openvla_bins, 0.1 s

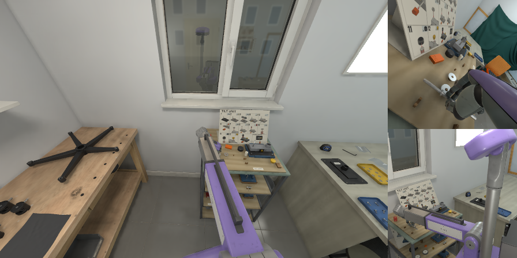R 165 181 1008, 0 80 59, 100 4 -4, 4, tips 15 39 121, 24 57 122, 7 58 122, -8 29 70, -16 30 61. Base. Camera 798, 0 -81 -59

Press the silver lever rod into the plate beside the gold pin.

148 126 123 128 128 128 0 128 128 128 128 129 128 128 128 128 128 128 126 127 128 127 128 128 128
